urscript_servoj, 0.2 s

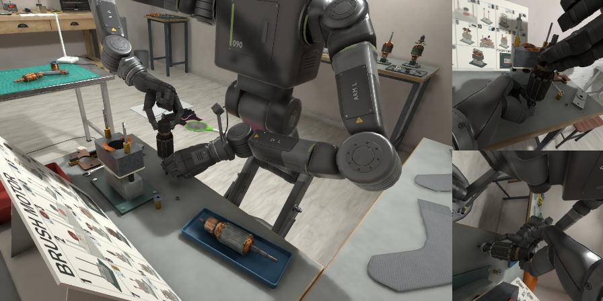R joints 108 46 -135 120 -16 29 25, 323 -56 980, 36 59 -73, -83 55 3, 25, tips 15 26 124, 24 66 125, 7 66 125, -10 43 56, -22 42 51. L joints 43 37 -100 119 -29 -49 141, 321 -43 860, 10 -76 -64, -99 -2 -13, 3, tips 14 -34 124, 16 -61 124, 6 -44 68, -10 -41 60, -21 -40 55. Torso joints 359. Base. Camera 694 490 1303, -64 -56 -52, -69 72 6
servoj([1.8816, 0.7984, -2.3519, 2.0870, -0.2781, 0.4976, 0.4361]) # right
rq_move(189) # right
set_thumb([0.015, 0.026, 0.124]) # right
set_index([0.024, 0.066, 0.125]) # right
set_middle([0.007, 0.066, 0.125]) # right
set_ring([-0.010, 0.043, 0.056]) # right
set_little([-0.022, 0.042, 0.051]) # right
servoj([0.7536, 0.6521, -1.7514, 2.0803, -0.5076, -0.8582, 2.4523]) # left
rq_move(246) # left
set_thumb([0.014, -0.034, 0.124]) # left
set_index([0.016, -0.061, 0.124]) # left
set_middle([0.006, -0.044, 0.068]) # left
set_ring([-0.010, -0.041, 0.060]) # left
set_little([-0.021, -0.040, 0.055]) # left
set_torso([0.359])
set_base([0.000, 0.000, 0.0000])

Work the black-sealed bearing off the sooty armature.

servoj([1.8807, 0.8008, -2.3505, 2.0875, -0.2765, 0.4990, 0.4355]) # right
rq_move(230) # right
set_thumb([0.020, 0.053, 0.115]) # right
set_index([0.023, 0.054, 0.121]) # right
set_middle([0.006, 0.052, 0.118]) # right
set_ring([-0.011, 0.043, 0.055]) # right
set_little([-0.021, 0.042, 0.051]) # right
servoj([0.7527, 0.6497, -1.7519, 2.0756, -0.5043, -0.8594, 2.4525]) # left
rq_move(240) # left
set_thumb([0.014, -0.032, 0.124]) # left
set_index([0.016, -0.063, 0.124]) # left
set_middle([0.006, -0.044, 0.069]) # left
set_ring([-0.010, -0.041, 0.061]) # left
set_little([-0.021, -0.040, 0.056]) # left
